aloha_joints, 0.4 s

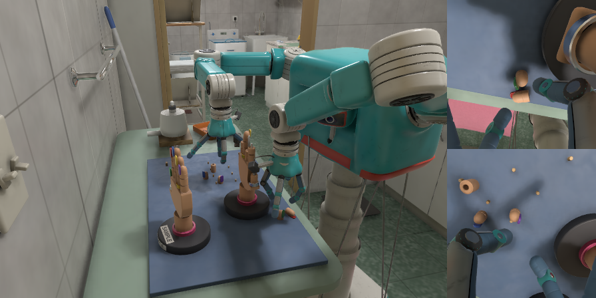R joints 87 41 -75 105 91 -87 6, 421 -96 109, 0 -1 -100, 25 97 0, 30, tips 0 -21 123, 96 0 108, 0 22 123, -96 0 109. L joints 108 47 -105 123 -83 60 48, 352 127 77, 0 1 -100, 72 -69 0, 35, tips 0 24 123, 96 0 109, 0 -24 123, -92 0 113. Torso joints 391. Base. Camera 767 699 526, -37 -83 -41, -91 41 -1
[1.884, 0.821, -1.840, 2.146, -1.454, 1.041, 0.834, 0.28, 0.000, 0.024, 0.123, 0.096, 0.000, 0.109, 0.000, -0.024, 0.123, -0.092, 0.000, 0.113, 1.526, 0.720, -1.301, 1.837, 1.595, -1.526, 0.105, 0.23, 0.000, -0.021, 0.123, 0.096, 0.000, 0.108, 0.000, 0.022, 0.123, -0.096, 0.000, 0.109, 0.391, 0.000, 0.000, 0.000]

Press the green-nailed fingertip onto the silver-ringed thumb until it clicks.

[1.885, 0.821, -1.840, 2.147, -1.453, 1.042, 0.834, 0.28, 0.000, 0.024, 0.123, 0.096, 0.000, 0.108, 0.000, -0.024, 0.123, -0.096, 0.000, 0.109, 1.465, 0.737, -1.330, 1.848, 1.536, -1.485, -0.051, 0.23, 0.000, -0.021, 0.123, 0.096, 0.000, 0.108, 0.000, 0.021, 0.123, -0.095, 0.000, 0.109, 0.391, 0.000, 0.000, -0.001]
